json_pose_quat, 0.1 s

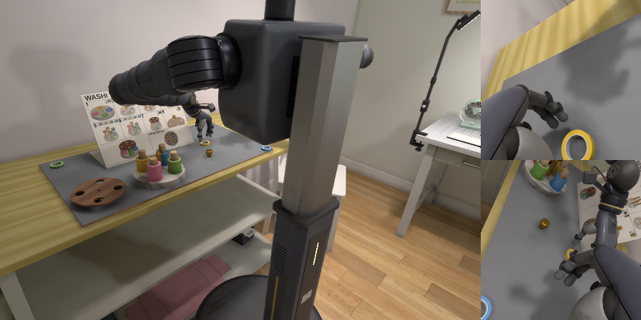R 404 -295 163, 0 0 -100, 26 97 0, 59, tips 15 10 125, 24 84 125, 7 84 125, -10 40 66, -22 39 60. L 532 -103 47, 0 -1 -100, -42 91 -1, 52, tips 15 -13 124, 24 -80 125, 7 -80 125, -10 -40 66, -21 -39 59. Base. Camera -491 569 550, 67 -59 -45, -64 -77 4
{"right": {"position": [0.404, -0.295, 0.163], "rotation": [0.001, 0.131, 0.991, 0.000], "gripper": 0.059, "thumb": [0.015, 0.010, 0.125], "index": [0.024, 0.084, 0.125], "middle": [0.007, 0.084, 0.125], "ring": [-0.010, 0.040, 0.066], "little": [-0.022, 0.039, 0.060]}, "left": {"position": [0.532, -0.103, 0.047], "rotation": [0.001, -0.217, 0.976, -0.004], "gripper": 0.052, "thumb": [0.015, -0.013, 0.124], "index": [0.024, -0.080, 0.125], "middle": [0.007, -0.080, 0.125], "ring": [-0.010, -0.040, 0.066], "little": [-0.021, -0.039, 0.059]}, "base": [0.000, 0.000, 0.000]}

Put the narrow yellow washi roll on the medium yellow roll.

{"right": {"gripper": 0.060, "thumb": [0.015, 0.009, 0.125], "middle": [0.007, 0.084, 0.126], "little": [-0.021, 0.039, 0.060]}, "left": {"position": [0.533, -0.102, 0.031], "rotation": [0.001, -0.218, 0.976, -0.004], "gripper": 0.044, "thumb": [0.015, -0.018, 0.124], "index": [0.024, -0.078, 0.125], "middle": [0.007, -0.078, 0.125], "ring": [-0.010, -0.040, 0.065], "little": [-0.022, -0.039, 0.059]}}
